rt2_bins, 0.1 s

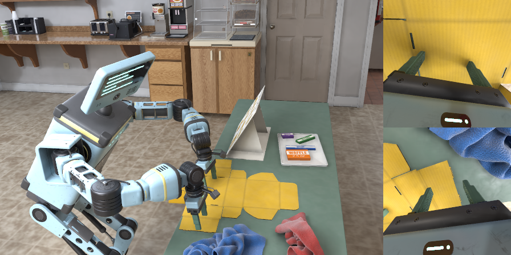R 596 -260 45, 13 4 -99, -12 -99 -6, 72. L 580 49 16, 15 -4 -99, -23 -97 0, 100. Base. Camera 836 -1436 952, -20 89 -40, 98 19 -5

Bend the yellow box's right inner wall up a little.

0 127 131 119 128 128 126 88 128 128 128 128 128 128 22 128 128 128
